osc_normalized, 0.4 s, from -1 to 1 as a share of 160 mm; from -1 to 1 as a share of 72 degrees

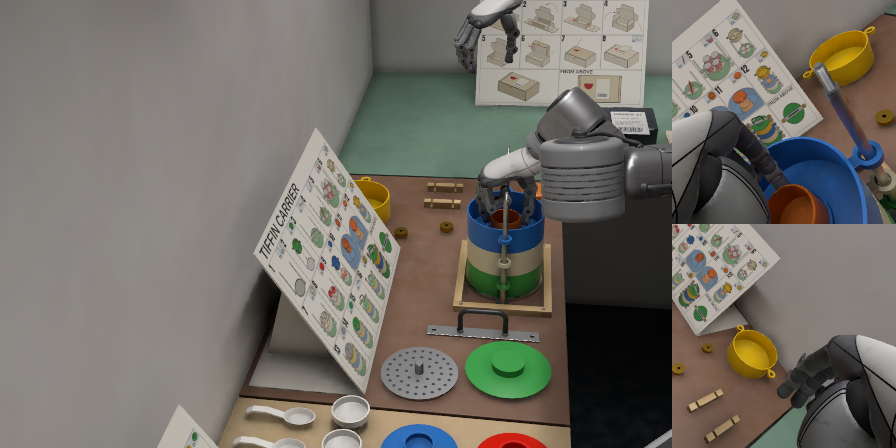R 607 -368 284, 0 0 -100, 90 43 0, 71, tips 11 7 134, 25 95 136, 6 95 135, -11 96 131. L 564 2 138, 0 0 -100, -100 -1 0, 35, tips 12 -12 134, 16 -77 136, 7 -49 68, -11 -47 60. Base. Camera 539 1319 950, 21 -82 -53, -98 -20 -7

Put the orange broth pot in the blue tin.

[0.000, 0.000, 0.000, 0.000, 0.000, 0.000, -0.38, 0.000, 0.000, 0.000, 0.000, 0.000, 0.000, 0.000, 0.000, 0.000, 0.000, 0.000, 0.000, 0.002, 0.002, 0.104, 0.000, 0.000, 0.000, 0.27, -0.005, 0.028, 0.000, -0.001, -0.026, 0.001, 0.000, 0.000, 0.000, 0.000, 0.000, 0.000, 0.000, 0.000, 0.000]
